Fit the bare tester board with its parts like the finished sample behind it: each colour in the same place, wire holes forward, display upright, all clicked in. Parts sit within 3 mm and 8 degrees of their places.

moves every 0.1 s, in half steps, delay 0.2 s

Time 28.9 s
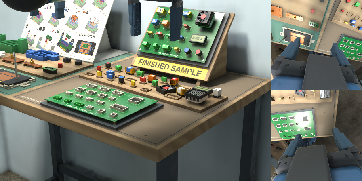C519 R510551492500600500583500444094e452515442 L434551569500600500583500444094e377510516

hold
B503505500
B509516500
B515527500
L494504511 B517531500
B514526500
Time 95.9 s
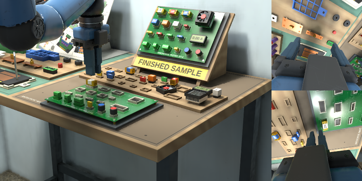C519 R470586545500600500435500424013e443537470 L416566594505600507590498456094e365535531

R507504563
R503506537
R502504517
hold
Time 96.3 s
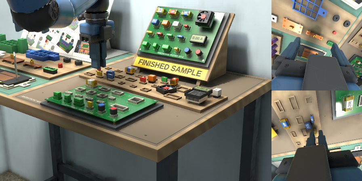C519 R472587559500600500433499426013e446532484 L416567594505600507590498456094e365535531

hold
hold
R498510499500502500500
R500520497500504500500
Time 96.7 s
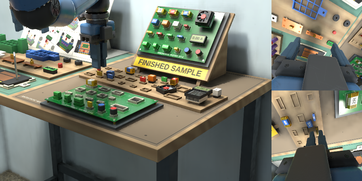C519 R472588560500600500433500426013e447532484 L416567594505600507590498456094e365535531

R500524497
R500522497
R498514499
hold
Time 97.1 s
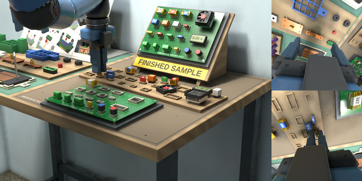C519 R472592560500600500432500427013e446532484 L416567594505600507590498456094e365535531

hold
R500498500500500500487
hold
hold
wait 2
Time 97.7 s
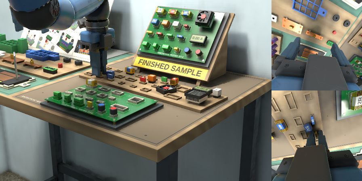C519 R472593560500600500432500427006e446532484 L416567594505600507590498456094e365535531

hold
hold
hold
R500482500
R500462497
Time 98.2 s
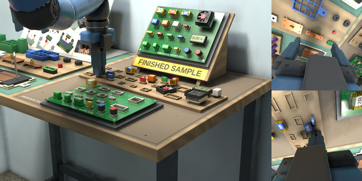C519 R472593560500600500432500427005e446532484 L416567594505600507590498456094e365535531

R494458485
R489462470500498500500
R478478448
R472492430500496500500
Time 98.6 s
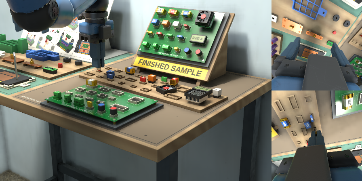C519 R470584555500600501432501426005e445533480 L416567594505600507590498456094e365535531

R468500416
R466502412500496500500
R466502412
R466502412497496500500
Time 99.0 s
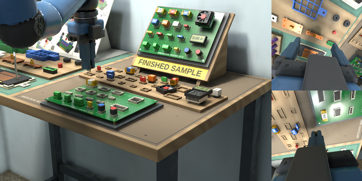C519 R464584539500600501434501425005e439539463 L416567594505600507590498456094e365535531

R468506419497496500500
R472512430
R480518449499498502500
R487518469
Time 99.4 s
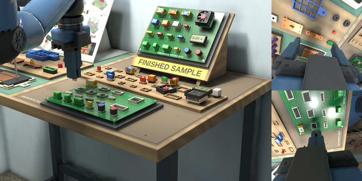C519 R456585520500600501436500423005e434541446 L416567594505600507590498456094e365535531

R496512486
hold
R500500500
hold
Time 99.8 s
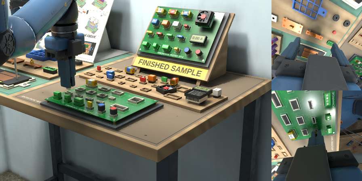C519 R455588517500600500437500423005e432541441 L416567594505600507590498456094e365535531

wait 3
R498500499
hold
hold
R500498500
hold
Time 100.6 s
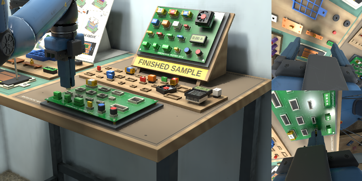C519 R455587517500600500437500423005e432541441 L416567594505600507590498456094e365535531

R500502500
R502508501500498500500
R502514501
R502520501
R501518498
hold
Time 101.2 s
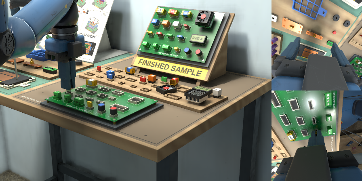C519 R455591517499600500437500422005e432541441 L416567594505600507590498456094e365535531

hold
hold
R500500500
R500498500
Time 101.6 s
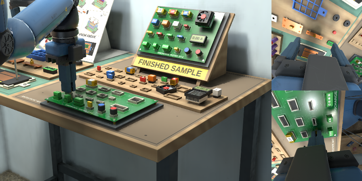C519 R455591517500600500437500422005e432541441 L416567594505600507590498456094e365535531

hold
hold
R500496500501500498500
hold
hold
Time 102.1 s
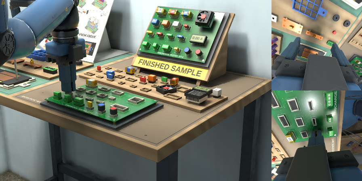C519 R455591517500600500437500422005e432541441 L416567594505600507590498456094e365535531

R500496500500500500514
R500496500500500500508
hold
hold
hold
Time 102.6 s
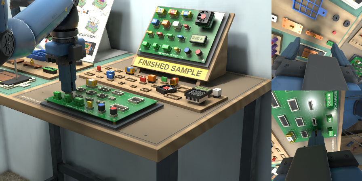C519 R455591517500600500437500422015e432541441 L416567594505600507590498456094e365535531

hold
hold
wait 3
R498484499
R502468501500498500512
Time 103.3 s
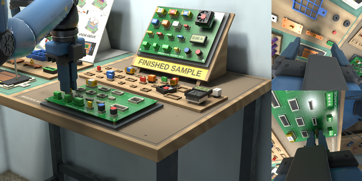C519 R455590517500600500437500422013e432541441 L416567594505600507590498456094e365535531

R513476506500488500500
R527492515500476500500
R548500527500458500500
R564500535500442500500
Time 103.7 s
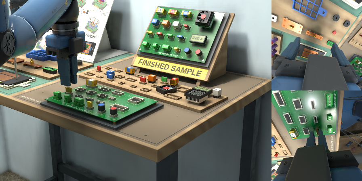C519 R457586518500600501443500418015e433541444 L416567594505600507590498456094e365535531

R573500540500432500500
R578500544500428500500
R579498545498428499500
R579498542500428497500
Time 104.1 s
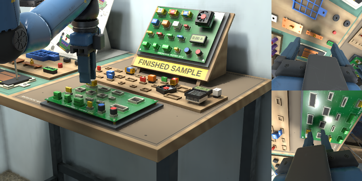C519 R472586526499600501485500401025e439540457 L416567594505600507590498456094e365535531

R579498542501428498500
R578498541500428500500
R572498539500432500500
R564500535501442498500
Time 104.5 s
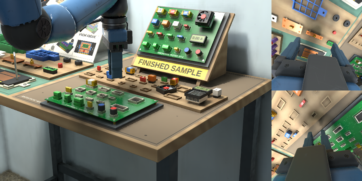C519 R490586536499600500539500408025e450536470 L416567594505600507590498456094e365535531

R546504526501458498500
R527506515501472498500
R512504507
hold
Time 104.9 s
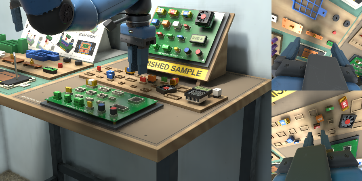C519 R502587543499600500573501432025e457532478 L416567594505600507590498456094e365535531

R500500500500500500500
hold
hold
R500508497
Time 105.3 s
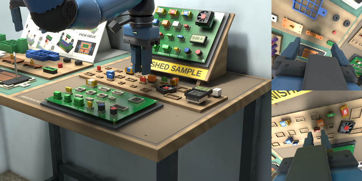C519 R503588543499600500574501432025e457532478 L416567594505600507590498456094e365535531

R498518496
R498524496500498500500
R498524499
R500514500
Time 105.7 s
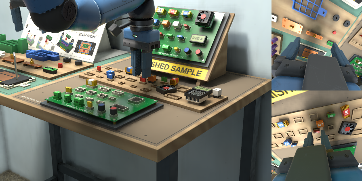C519 R503591543499600500574501433025e457532478 L416567594505600507590498456094e365535531

hold
R500500500
R498500499500500500475
hold
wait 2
